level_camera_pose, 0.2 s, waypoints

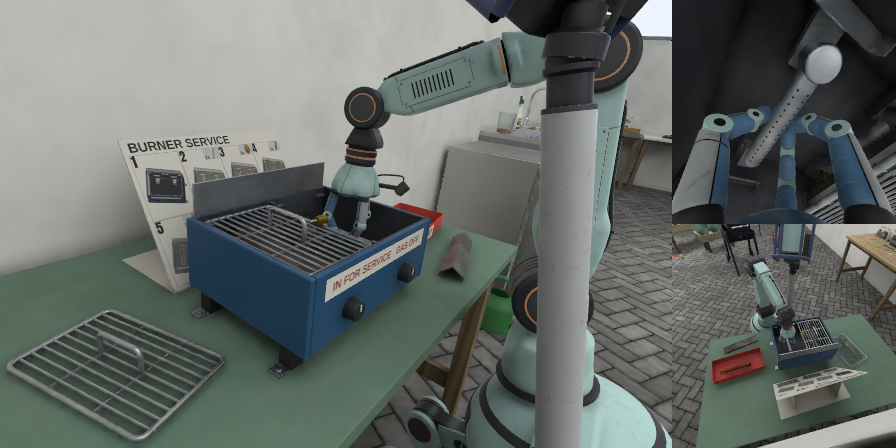R 53 299 706, -5 100 -8, -60 -9 -80, 17, tips 0 -24 147, 7 10 142, -8 10 142. Base. Camera 1173, 3 36 93, 100 -10 0
R513575427495600492440491420017t500500500i500500500m500500500 B500500500

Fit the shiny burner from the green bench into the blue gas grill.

R513576426495599491440489421002t500517493i495491495m505491495
